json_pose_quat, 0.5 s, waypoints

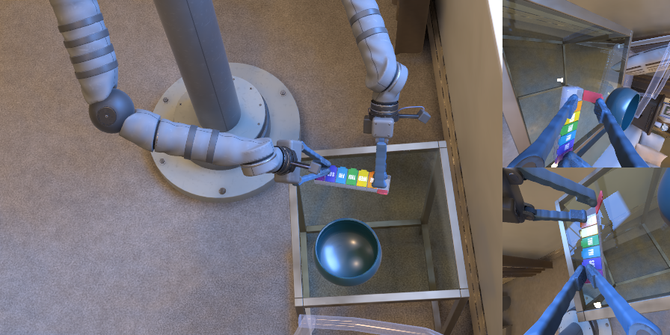R 588 -42 673, 19 58 -79, 63 -69 -36, 0. L 705 34 685, 46 -50 -74, 47 -57 68, 35. Camera 1210 -545 2363, -40 20 -90, 65 75 -12
{"right": {"position": [0.588, -0.042, 0.673], "rotation": [0.262, -0.899, -0.292, -0.192], "gripper": 0.000}, "left": {"position": [0.705, 0.034, 0.685], "rotation": [0.336, 0.875, 0.321, 0.138], "gripper": 0.035}}

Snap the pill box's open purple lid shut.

{"right": {"position": [0.580, -0.052, 0.723], "rotation": [0.266, -0.897, -0.296, -0.193], "gripper": 0.040}, "left": {"position": [0.691, 0.052, 0.727], "rotation": [0.335, 0.875, 0.321, 0.136]}}
